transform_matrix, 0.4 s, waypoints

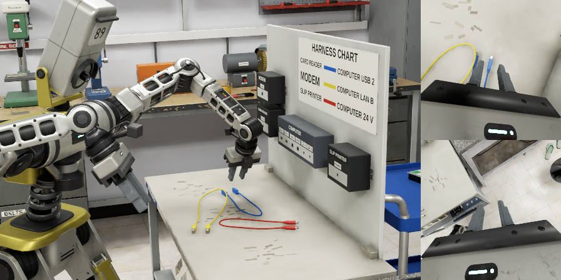R 458 -287 1073, 49 20 -85, 37 -93 0, 31. L 313 524 866, -39 31 -87, 63 78 0, 31. Base. Camera 1121 -1314 1514, -43 87 -25, 90 43 -4
right matrix: 0.786 0.373 0.492 0.458 0.318 -0.928 0.196 -0.287 0.529 0.003 -0.848 1.073; gripper: 0.031
left matrix: -0.671 0.631 -0.389 0.313 0.548 0.776 0.314 0.524 0.500 -0.002 -0.866 0.866; gripper: 0.031
base: 0.000 0.000 0.000

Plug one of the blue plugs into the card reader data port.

left matrix: -0.656 0.652 -0.382 0.308 0.565 0.759 0.325 0.528 0.501 -0.002 -0.865 0.818; gripper: 0.021
